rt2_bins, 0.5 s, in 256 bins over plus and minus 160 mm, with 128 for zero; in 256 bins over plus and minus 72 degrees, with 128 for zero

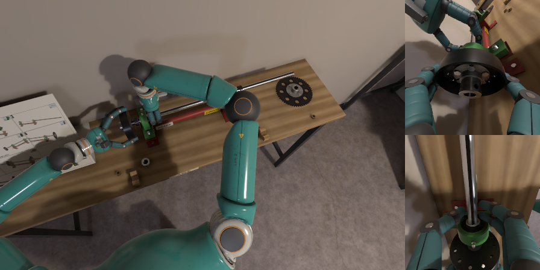R 559 -137 112, 0 2 -100, -100 1 0, 23, tips 0 -21 145, 12 19 146, -12 20 147. L 554 -34 107, 35 -89 -28, -64 -2 -77, 106, tips 0 60 146, 12 -63 148, -12 -63 147. Base. Camera 108 -150 841, 39 -16 -91, -35 -94 1

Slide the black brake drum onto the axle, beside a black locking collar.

0 127 96 126 128 128 128 203 128 127 128 128 128 128 128 128 128 128 128 128 128 128 128 71 128 128 128 128 128 128 128 128 128 128 128 128
